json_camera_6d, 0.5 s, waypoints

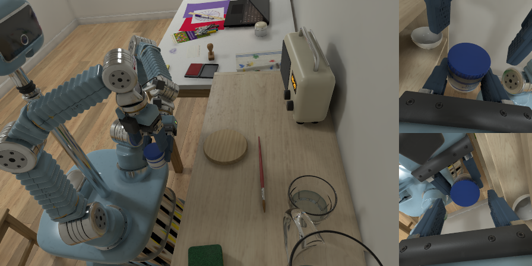R -134 24 707, 14 69 71, 90 21 -39, 74. L -124 70 758, -5 93 -35, -98 1 18, 54. Camera 1439, -14 -69 -71
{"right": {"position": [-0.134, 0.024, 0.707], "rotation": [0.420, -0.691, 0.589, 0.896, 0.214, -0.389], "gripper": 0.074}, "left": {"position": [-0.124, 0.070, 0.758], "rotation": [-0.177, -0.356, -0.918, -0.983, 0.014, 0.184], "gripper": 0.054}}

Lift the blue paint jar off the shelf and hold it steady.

{"right": {"position": [-0.135, 0.027, 0.710], "rotation": [0.413, -0.692, 0.592, 0.900, 0.208, -0.383], "gripper": 0.074}, "left": {"position": [-0.123, 0.071, 0.757], "rotation": [-0.177, -0.356, -0.918, -0.983, 0.014, 0.184], "gripper": 0.045}}
